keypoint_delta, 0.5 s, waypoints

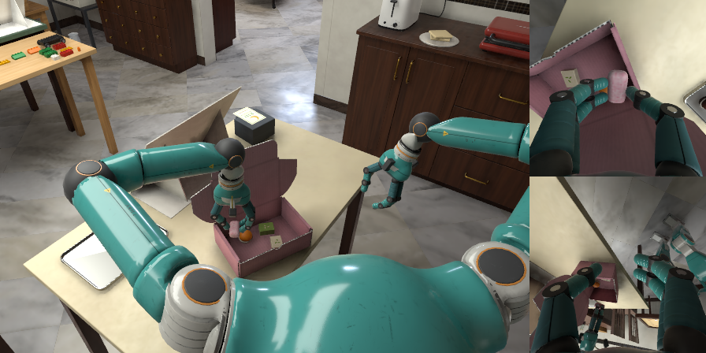R 298 735 795, -37 93 -2, 49 18 -86, 44, tips 0 -31 145, 12 30 147, -12 30 147. L -76 775 721, 0 100 0, -100 0 -4, 24, tips 0 20 145, 12 -21 146, -12 -21 146. Base. Camera 897, 0 64 77, 100 -1 0

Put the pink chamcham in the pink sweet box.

R500500500498498504503500496t500500500i500500500m500500500 L562574499516501498487501503t500492497i500506498m500506498 B500500500
